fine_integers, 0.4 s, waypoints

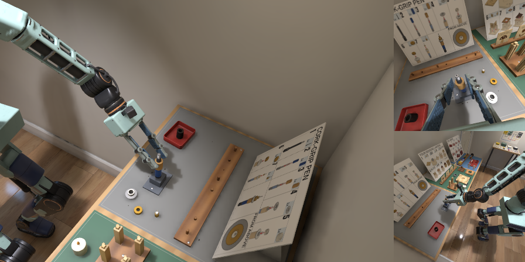R 608 119 124, 73 -18 -66, -24 -97 0, 37. Base. Camera 828 -483 963, -12 66 -74, 95 29 11
60767,11908,12375,27610,-3386,12400,3683,0,0,0

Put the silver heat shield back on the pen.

58224,10667,16935,27601,-3513,12338,5108,7,-2,0
